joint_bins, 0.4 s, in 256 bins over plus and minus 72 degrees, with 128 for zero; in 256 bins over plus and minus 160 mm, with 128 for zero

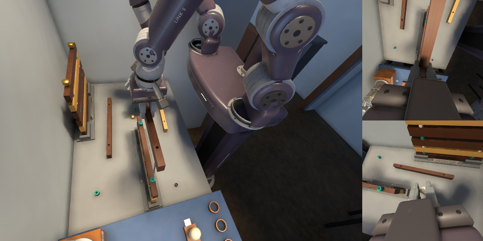R joints 22 48 32 127 -29 -63 -19, 377 -214 957, 62 21 -75, 33 -95 0, 18. L joints -19 20 9 126 1 26 -72, 353 84 1104, 0 -1 -100, -100 -1 0, 20. Torso joints 859. Base. Camera 433 435 1522, -33 -55 -76, -93 30 19

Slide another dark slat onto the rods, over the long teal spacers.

124 125 129 131 128 127 128 34 131 130 129 127 128 125 125 0 128 128 128 128
